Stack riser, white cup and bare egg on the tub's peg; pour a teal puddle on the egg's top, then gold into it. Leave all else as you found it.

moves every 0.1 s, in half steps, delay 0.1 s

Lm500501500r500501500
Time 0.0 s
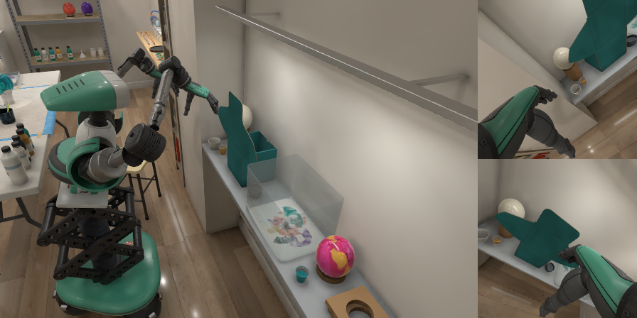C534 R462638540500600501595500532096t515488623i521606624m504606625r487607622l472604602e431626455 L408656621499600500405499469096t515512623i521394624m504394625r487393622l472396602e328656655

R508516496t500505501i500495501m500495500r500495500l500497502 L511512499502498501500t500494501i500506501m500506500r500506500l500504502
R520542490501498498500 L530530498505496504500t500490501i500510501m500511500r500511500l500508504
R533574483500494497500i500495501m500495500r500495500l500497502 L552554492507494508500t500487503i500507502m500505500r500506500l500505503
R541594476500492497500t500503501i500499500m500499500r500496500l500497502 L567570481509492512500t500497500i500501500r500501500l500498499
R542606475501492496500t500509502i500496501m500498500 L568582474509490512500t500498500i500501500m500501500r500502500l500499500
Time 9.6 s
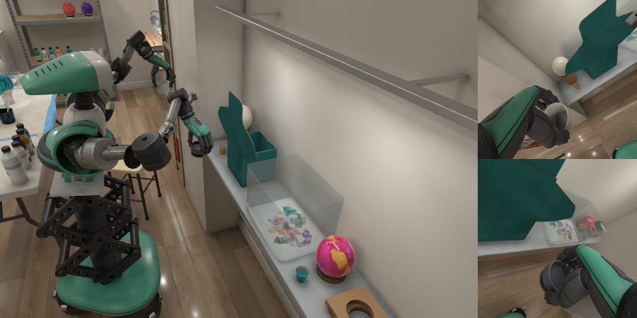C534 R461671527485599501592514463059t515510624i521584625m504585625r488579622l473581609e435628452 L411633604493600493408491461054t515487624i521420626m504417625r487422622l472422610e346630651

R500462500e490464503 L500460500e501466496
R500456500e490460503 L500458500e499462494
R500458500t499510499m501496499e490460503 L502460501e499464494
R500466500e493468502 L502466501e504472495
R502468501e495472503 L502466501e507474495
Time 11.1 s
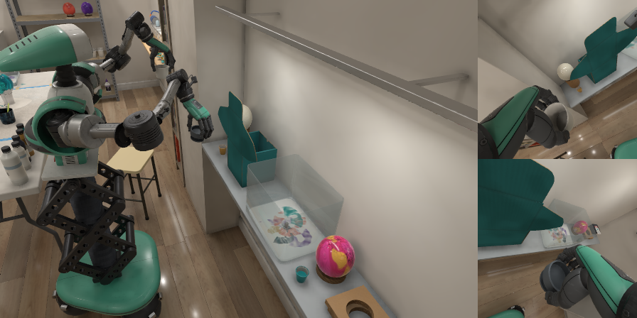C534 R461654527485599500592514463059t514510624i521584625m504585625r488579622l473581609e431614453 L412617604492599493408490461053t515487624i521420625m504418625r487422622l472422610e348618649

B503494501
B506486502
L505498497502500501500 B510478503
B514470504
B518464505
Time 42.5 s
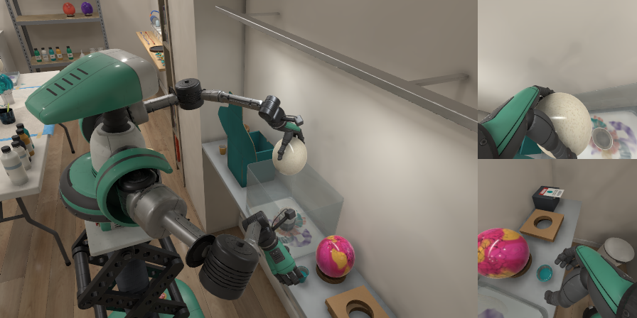C534 R548715416541581543537528411058t515510624i521583626m504583625r488584622l472586609e497630348 L551660491506600493429499430096t516521619i521390622m504390624r487394622l472399604e457616522

L514546477503506500500
L504528496
L500514500
Lt498492502m501504500r501504501
L500498500
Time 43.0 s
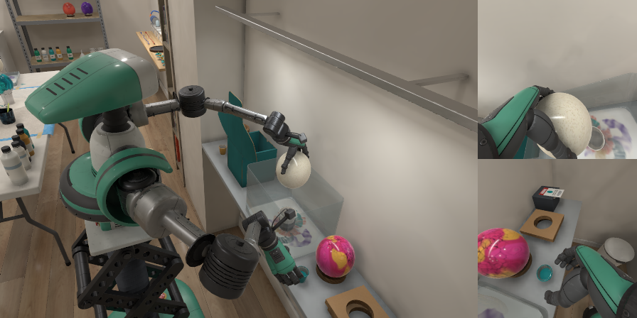C534 R548715416541581543537528412058t515510624i521583626m504583625r488584622l472586609e497630348 L553668488506600494427500431096t516521618i521390622m504390624r488394622l472399604e458619519

hold
hold
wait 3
L497496500
hold
hold
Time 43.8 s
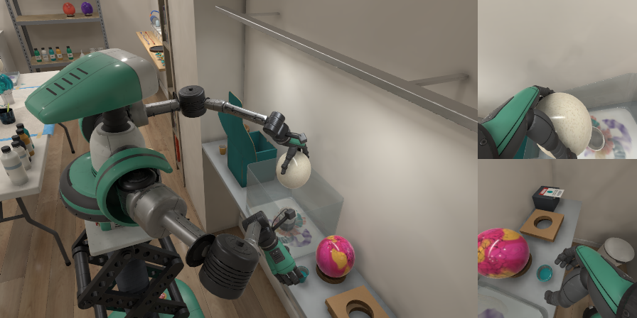C534 R548715416541581543537528412058t515510624i521583626m504583625r488584622l472586609e497630348 L553667488506600494427500431096t516521618i521390622m504390623r488394622l472399604e458619519

hold
L496520490
L494546476e505538493
L492572464
L492580461
L493578466e505552482
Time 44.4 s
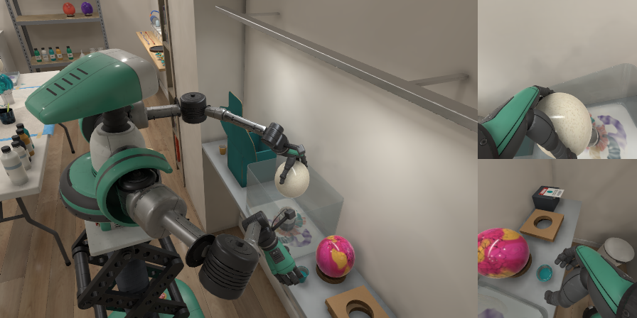C534 R548715416541581543537528412058t515510624i521583626m504583625r488584622l472586609e497630348 L552680482506600494427500431096t516521618i521390622m504390623r488394622l472399604e459627517

L493570474e502552485
L495560488e501542489
L499548496e499526493
L499538501e499522496
L499524501t499492502m500504501e499518499
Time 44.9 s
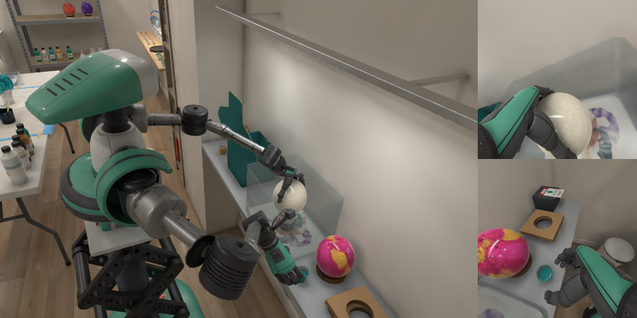C534 R548715416541581543537528412058t515510624i521583626m504583625r488584622l472586609e497631348 L551695479506600494427500432096t516521618i521390622m504390623r488394622l472399604e460637514

Le499510499
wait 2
L499500499
hold
L499502499t500496502i499506502m500502500r500502501l500499500
L500500500t500501500i500501500m500501500r500501500
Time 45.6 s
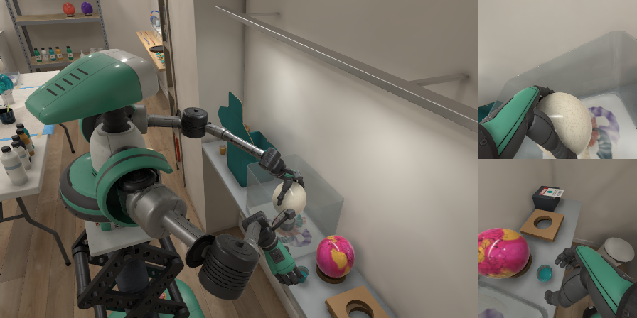C534 R548715416541581543537528412058t515510624i521583626m504583625r488584622l472586609e497630348 L551696478506600494427500432096t517522618i521390622m504389623r487394622l472399604e459638514

Lt500501499i500499499m500499499r500499499
Lt497501499i500498499m500498499r500498499l500499499
Lt499501499i500498499m500497499r500497499l500498499
Lt500502498i500497498m500497498r500497498
Lt499507495i500490492m500491493r500489493l500491494
Lt499507495i500489492m500490492r500486490l500487490
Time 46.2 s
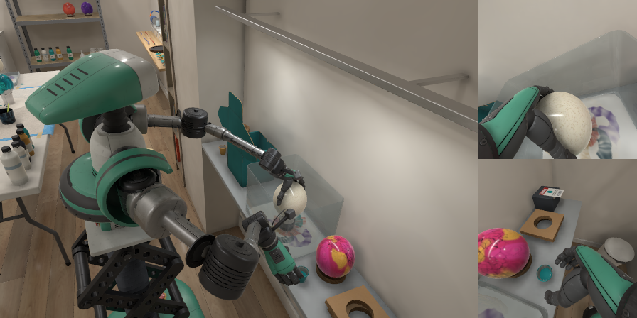C534 R548715416541581543537528412058t515510624i521583626m504583625r488584622l472586609e497630348 L551696478506600494427500432096t516525616i521386620m504386621r487390620l472396603e459638514

L499488501t499504497i500492494l499485487
L500468500r500494496
L500444500
L500426500l499496497
L500426500l499497497
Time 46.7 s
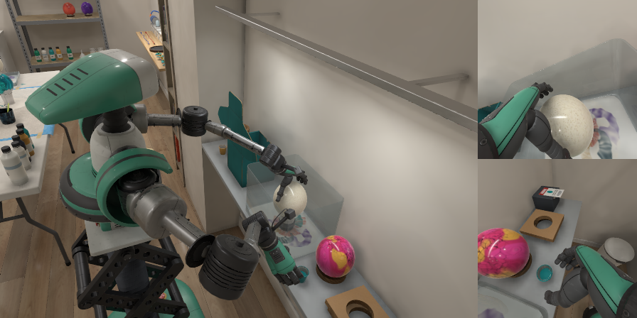C534 R548715416541581543537528412058t515510624i521583626m504583625r488584622l472586609e497630348 L551688479506600494427500432096t515530612i521377613m504376614r487376611l472383592e459634515

L500440500
L499462499
L500480500
L500490500
L500496500
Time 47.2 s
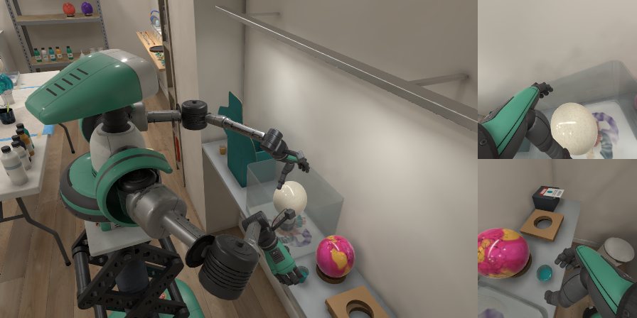C534 R548715416541581543537528412058t515510624i521583626m504583625r488584622l472586609e497630348 L551677479506600494427500432096t515530612i521377613m504376614r487376611l471380589e460631515

hold
hold
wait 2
L500502500
hold
hold
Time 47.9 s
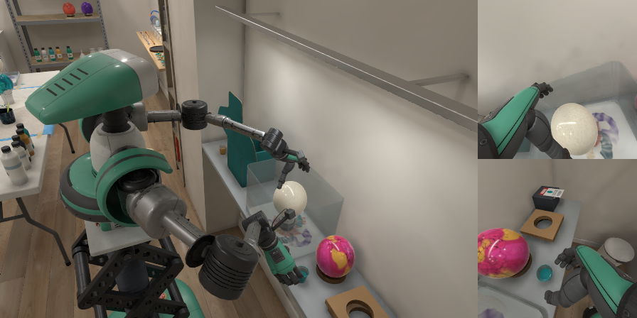C534 R548715416541581543537528412058t515510624i521583626m504583625r488584622l472586609e497630348 L551677478506600494427500432096t515530612i521377613m504376614r487376611l471380589e460631515

hold
R511516503 Lt500495503i500506504m500505504r500506504l501504504
R524534506 Lt500490506i500512508m500511508r500511508l501509508
R531546507 L500498500t500489507i500512508m500512508r500512508l501510509
R531546507 Lt500492505i500511507m500512507r500512507l500511508
R527538506 L500496500t500495503i500511506m500512505r500513504l500510507
